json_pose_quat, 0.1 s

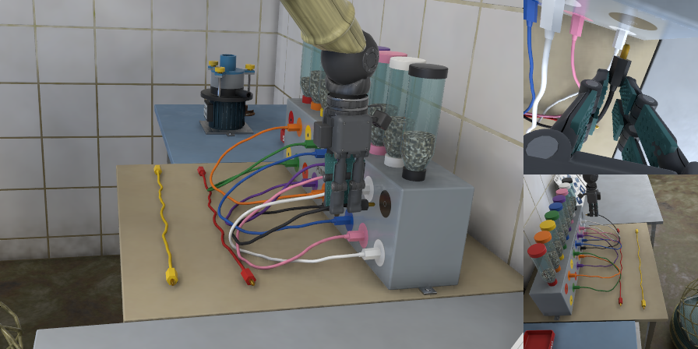R 780 -483 147, 5 0 -100, -10 -99 0, 17. Base. Camera 327 -1335 503, 32 89 -32, 94 -32 5
{"arm": {"position": [0.780, -0.483, 0.147], "rotation": [0.001, 0.998, -0.051, 0.025], "gripper": 0.017}, "base": [0.000, 0.000, 0.000]}

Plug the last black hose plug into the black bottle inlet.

{"arm": {"position": [0.782, -0.485, 0.146], "rotation": [0.001, 0.998, -0.053, 0.029], "gripper": 0.008}}
